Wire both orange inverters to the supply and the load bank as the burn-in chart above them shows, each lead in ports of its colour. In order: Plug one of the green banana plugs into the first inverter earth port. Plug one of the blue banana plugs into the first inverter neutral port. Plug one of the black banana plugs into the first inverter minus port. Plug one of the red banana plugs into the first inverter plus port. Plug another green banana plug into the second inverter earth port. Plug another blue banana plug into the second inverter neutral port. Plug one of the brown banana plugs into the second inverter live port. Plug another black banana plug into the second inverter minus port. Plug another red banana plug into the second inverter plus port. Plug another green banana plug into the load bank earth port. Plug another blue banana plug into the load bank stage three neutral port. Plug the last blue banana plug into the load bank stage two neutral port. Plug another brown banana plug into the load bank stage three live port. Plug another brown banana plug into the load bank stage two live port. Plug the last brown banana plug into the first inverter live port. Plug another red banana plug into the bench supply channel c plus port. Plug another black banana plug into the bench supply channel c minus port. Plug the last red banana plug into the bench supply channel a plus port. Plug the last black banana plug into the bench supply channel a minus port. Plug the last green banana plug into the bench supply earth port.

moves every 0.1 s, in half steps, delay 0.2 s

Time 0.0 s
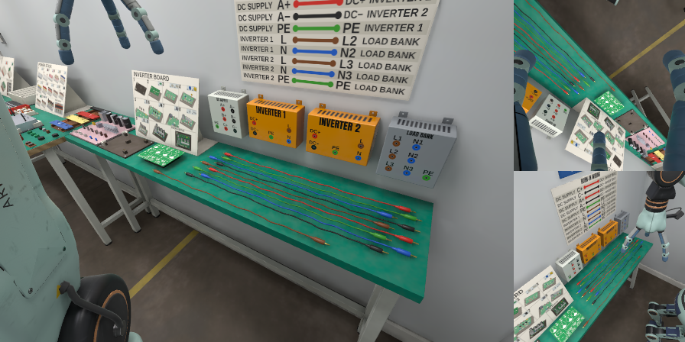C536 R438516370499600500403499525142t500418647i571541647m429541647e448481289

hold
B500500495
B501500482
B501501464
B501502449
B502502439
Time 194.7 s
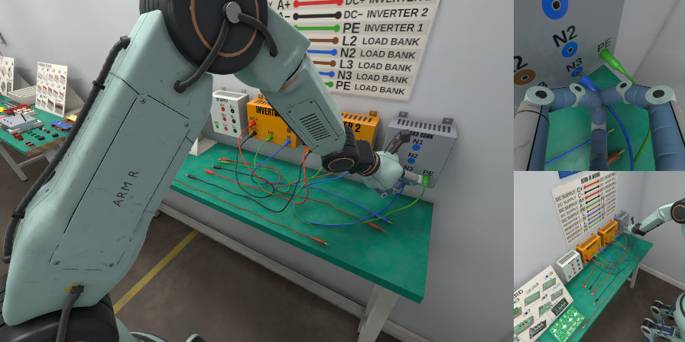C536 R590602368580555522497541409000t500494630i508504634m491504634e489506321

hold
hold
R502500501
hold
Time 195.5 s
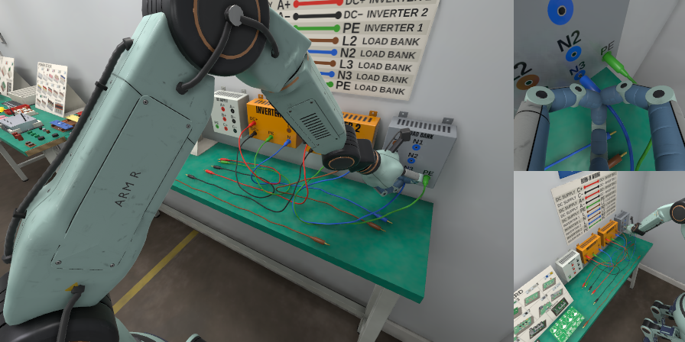C536 R591601369580555522497541409000t500495630i508504634m491504634e489507322

R510500516
R510500519
R512502517
R511500515
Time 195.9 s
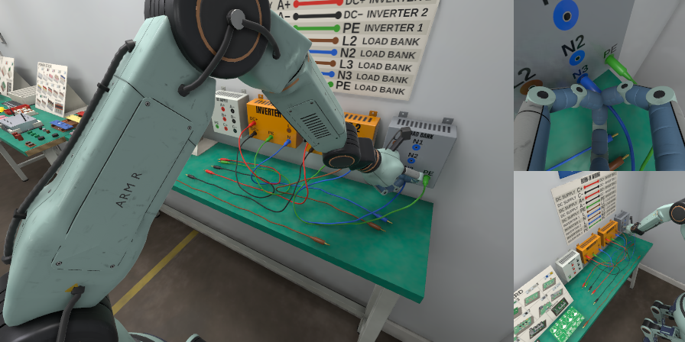C536 R592601371580555522497541409000t500496630i508506634m492505634e489507322

hold
hold
hold
R505502507t500506495i483488485m517488485
R500502500t500499499i491493492m509493492
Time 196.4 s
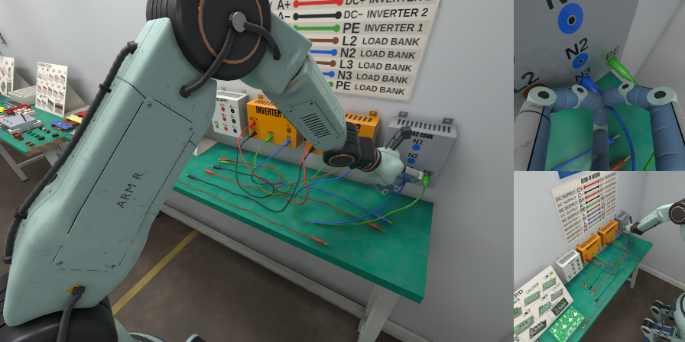C536 R592601371580556522497540409000t500497629i508507633m492507633e490508323

R501502498t500491502i502499497m499500497
R501500498t500488503i506502499m495503499
R498496496t500488504i506504500m494504500
R493490489t500491503m494504501
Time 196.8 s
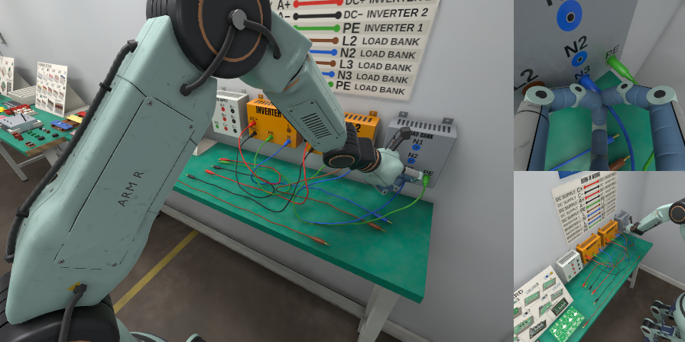C536 R592601371580555522497541409002t500494629i509505633m491505632e490507322

R490472484501500498500t500498501i502501501m498501501
R487456481505504497500
R481448479517520498500
R476454475531536503500t500501500
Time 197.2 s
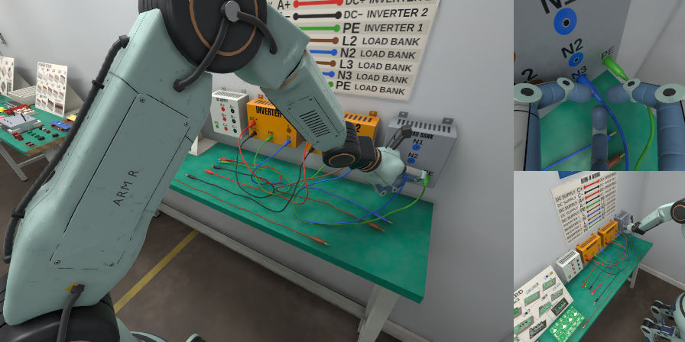C536 R591598369581555522497541409018t500482633i514508633m485509632e488505321

R475472480537546505500
R480490486540550508500
R483498496539550509500
R486500498538550508500
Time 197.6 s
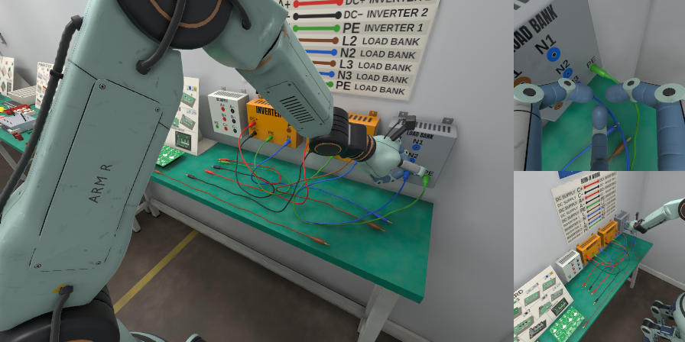C536 R586589364584552516481556419017t500483633i514508633m486508633e481499318

R486500501538550508500
R486500504538550508500
R489498507539550509500
R491498508539550509500
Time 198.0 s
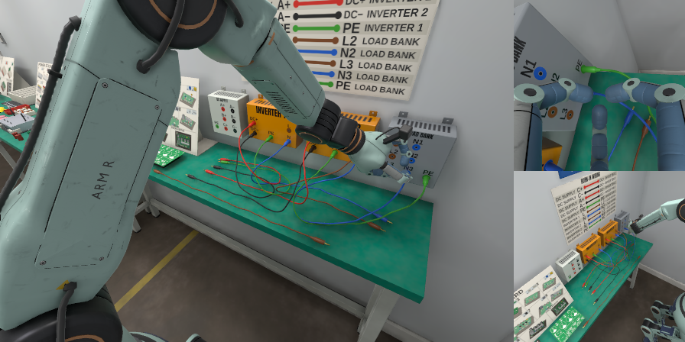C536 R583589363584554500452574452017t500484633i514508633m486508633e479500320

R492502509538552511500
R494512508537552512500
R495534509533550514500
R495560506528548516500
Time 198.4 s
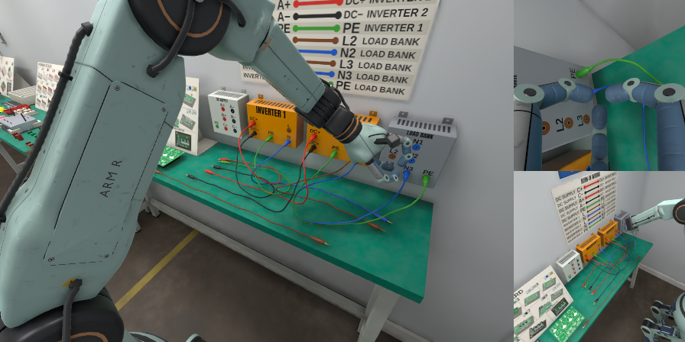C536 R580589364577562487437578497017t500484633i514508633m486508633e480502323

R496586505517538517500
R496602502504524517500
R496600499496512515500
R496584499494504511500
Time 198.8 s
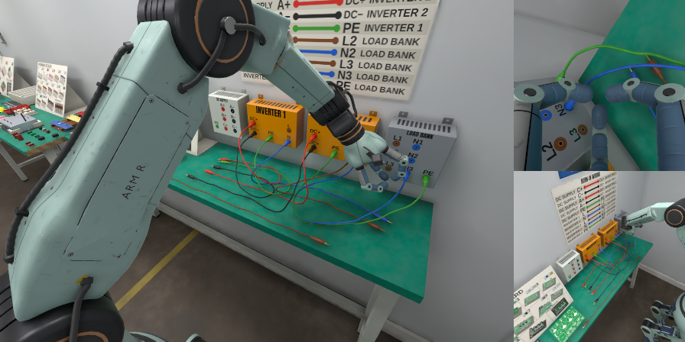C536 R578599365563574477436567538017t500484633i514508633m486508633e486510329

R497562497495500506500
R498542499495498503500
R500522500
hold
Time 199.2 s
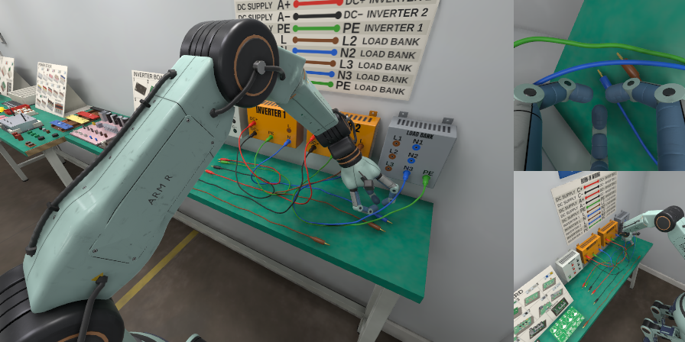C536 R577620365553579469433561542017t500484633i514508633m486508633e493521335

R498500499500500500500
R500500500
hold
hold
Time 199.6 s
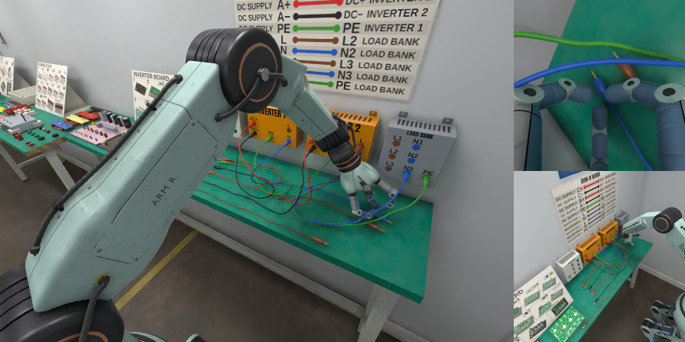C536 R577623365553579469433561541017t500484633i514508633m486508633e493523336

hold
hold
hold
hold
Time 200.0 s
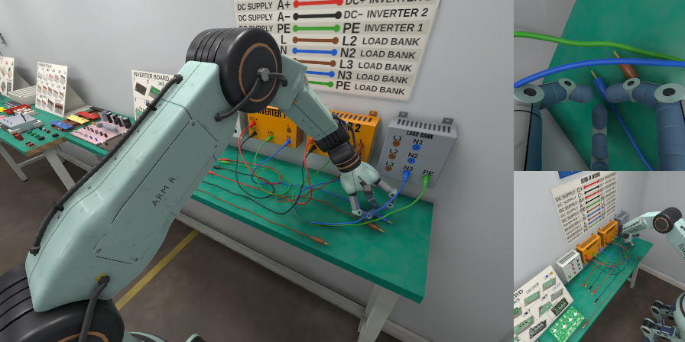C536 R577623365553579469432561541017t500484633i514508633m486508633e493523336

hold
R503514505
R508526509497502500500
R508528509
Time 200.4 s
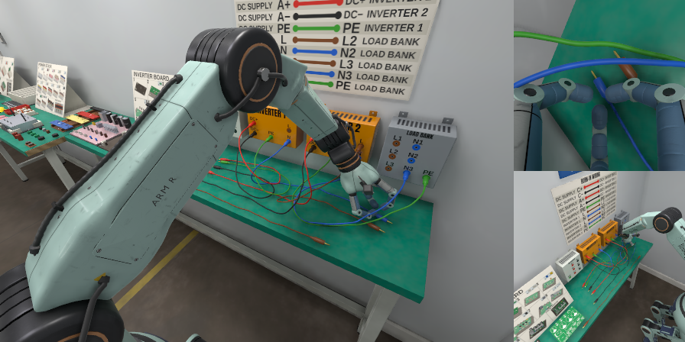C536 R577623365553579469432561541017t500484633i514508633m486508633e493523336

R506524508
R503520505
R502516501
R500510500
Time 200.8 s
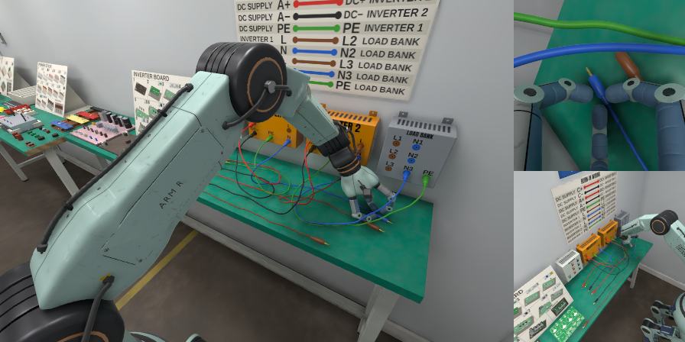C536 R579628367552579468433561541017t500484633i514508633m486508633e496528338

hold
Rt500505499i495499500m504499500
hold
Rt500505500i495499500m504499500
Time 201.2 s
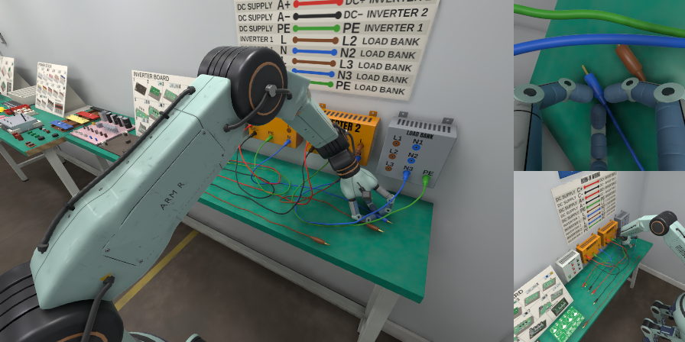C536 R578630367553579469432561541015t500484633i514506632m486507632e496529339

Rt500504500i495499500m505499500
Rt500499500i495499500
Rt500500499i499500500m501500500
Rt500504498i494498496m505498496
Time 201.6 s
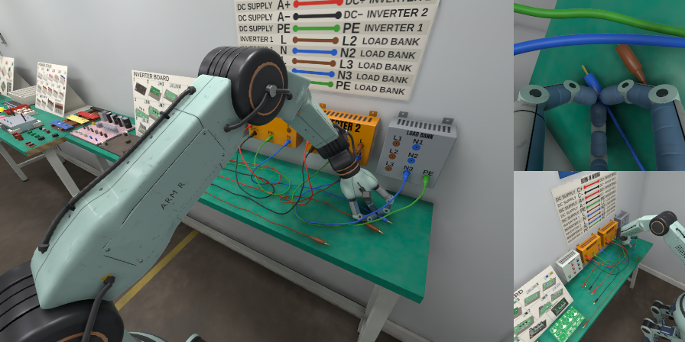C536 R579630367553579469433561541007t500489632i510505633m489505632e496529339

Rt500505498i494498496m506498496
Rt500505498i494497495
Ri493497495m507497495
Rt500503499i493497495m507497495
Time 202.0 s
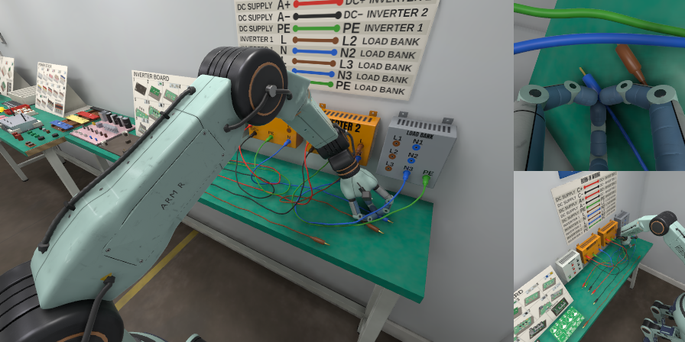C536 R578630367553579468433561541005t500489631i509504633m490504633e496529339

Rt500504498i492497494m508497494
Ri491496494m509497494
Rt500504498i490496493m510496493
Rt500504498i489495492
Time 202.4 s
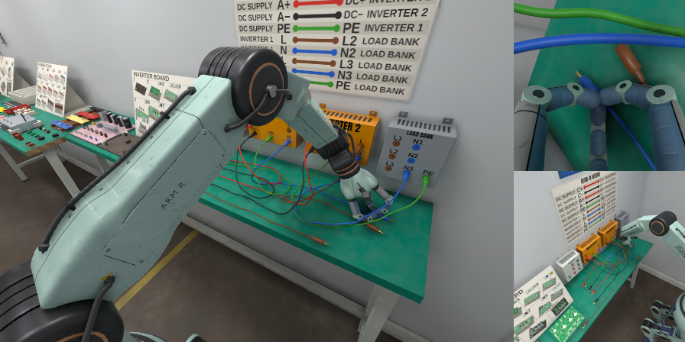C536 R578630367552579468432561541002t500493630i508503632m491503632e496529339

Rt500505498m511496492
Rt500505497i488495491m512495491
Rt500506497i487494490
Rt500506496m513494490
R501496498t500507496i486493489m514494489
R503488497i485493488m515494488
R501482496t500508495i484492487m515493488
R497478495m516492487
